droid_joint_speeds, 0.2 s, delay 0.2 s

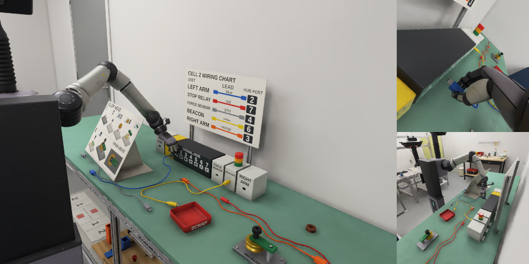R joints 124 39 -56 93 -19 -31 127, 136 -620 71, 3 -19 -98, -98 -22 1, 12, tips 14 26 104, 18 51 105, 3 50 106, -10 44 102. Torso joints 823. Base. Camera -904 -38 585, 78 -54 -32, -56 -83 4

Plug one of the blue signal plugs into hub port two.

[-0.07, 0.03, 0.05, -0.05, 0.01, 0.00, 0.01, 1.00, 0.000, 0.000, 0.000, 0.000, 0.000, 0.000, 0.000, 0.000, 0.000, 0.000, 0.000, 0.000, 0.000, 0.000, 0.000, 0.00]
